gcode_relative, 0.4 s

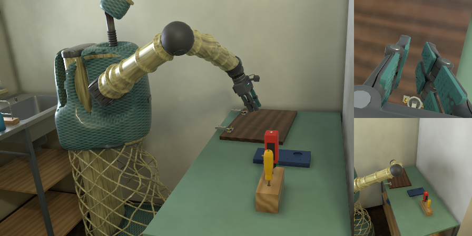R 717 -25 150, 40 13 -91, -32 -91 -27, 20. Base. Camera 718 -1739 702, -21 92 -32, 98 18 -9

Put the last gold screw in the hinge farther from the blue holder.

G91 G1 X17.8 Y-106.4 Z-4.1 A-7.8 B0.1 C8.6 S23.5
